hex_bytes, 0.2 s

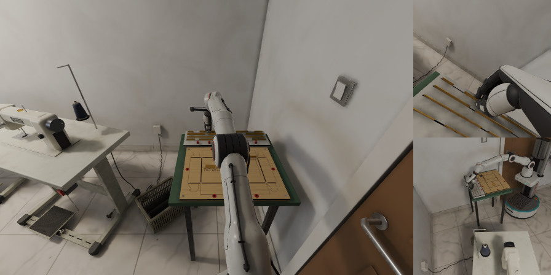R 11 622 941, -2 100 -2, 0 2 100, 0, tips 22 58 176, 33 76 178, 9 76 177, -14 58 87, -30 57 79. Base. Head -23 36. Camera 1473, 0 59 81, 100 0 0

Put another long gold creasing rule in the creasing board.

804804733800800800FFF8008008008008008008008008008008077F08008087EA800800800800800
